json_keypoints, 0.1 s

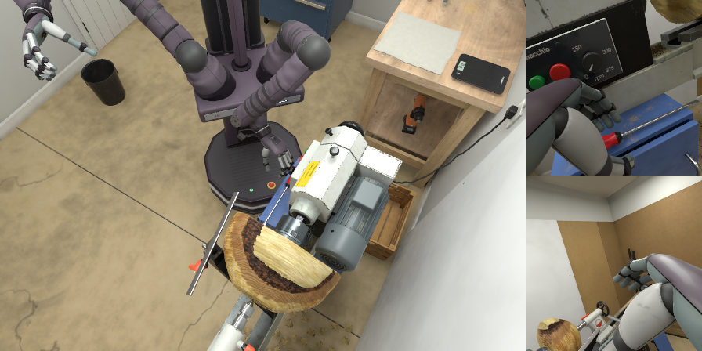R 360 -460 1466, 66 61 -43, 75 -51 43, 114, tips 15 -24 137, 21 109 141, 4 109 141, -13 110 136, -28 111 118. L 464 15 872, 41 -8 -91, -72 -64 -27, 48, tips 15 -11 140, 21 -74 140, 4 -73 140, -12 -74 136, -27 -77 121. Camera 1102 -147 2053, -47 9 -88, 24 97 -3
{"right": {"points": [280.7, -533.4, 1518.1, 310.0, -426.3, 1437.1, 410.4, -494.2, 1494.8], "thumb": [15.1, -24.4, 137.4], "index": [21.0, 109.2, 140.6], "middle": [3.9, 109.5, 140.5], "ring": [-12.5, 110.0, 135.9], "little": [-28.1, 111.1, 118.1]}, "left": {"points": [415.5, 24.6, 981.3, 439.8, -7.0, 863.1, 488.9, 36.2, 881.1], "thumb": [14.8, -10.6, 139.7], "index": [21.0, -73.5, 140.5], "middle": [4.1, -73.4, 140.5], "ring": [-12.4, -74.4, 136.0], "little": [-27.3, -76.6, 120.7]}}

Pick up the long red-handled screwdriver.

{"right": {"points": [280.4, -533.6, 1518.2, 309.8, -426.4, 1437.2, 410.1, -494.3, 1495.0]}, "left": {"points": [417.4, 35.2, 967.7, 443.9, 11.6, 848.1, 490.4, 56.9, 868.9], "thumb": [14.7, -10.1, 139.2], "index": [21.0, -73.4, 139.9], "middle": [4.1, -73.7, 141.0], "ring": [-12.5, -74.3, 136.0], "little": [-27.3, -76.5, 120.7]}}
